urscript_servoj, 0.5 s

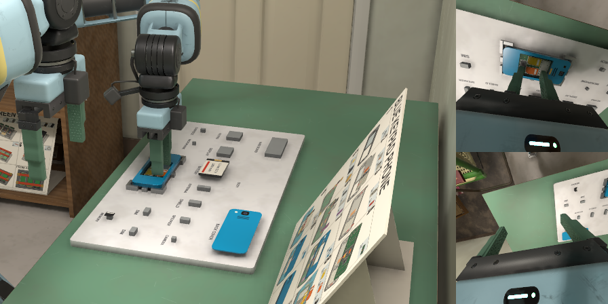R joints 150 48 -89 123 -63 98 -103, 387 -191 1018, 0 0 -100, 0 100 0, 110. L joints 128 41 -99 125 -89 84 -97, 413 147 839, 0 0 -100, 0 100 0, 32. Torso joints 326. Base. Camera 832 -1027 1468, -22 87 -44, 97 25 1
servoj([2.6220, 0.8414, -1.5544, 2.1499, -1.0911, 1.7038, -1.7976]) # right
rq_move(0) # right
servoj([2.2407, 0.7129, -1.7220, 2.1743, -1.5537, 1.4579, -1.6852]) # left
rq_move(180) # left
set_torso([0.326])
set_base([0.000, 0.000, 0.0000])

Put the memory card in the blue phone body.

servoj([2.6190, 0.8417, -1.5565, 2.1515, -1.0939, 1.7013, -1.7975]) # right
servoj([2.2675, 0.6019, -1.7056, 2.1537, -1.5138, 1.4607, -1.2811]) # left
rq_move(200) # left
set_torso([0.327])
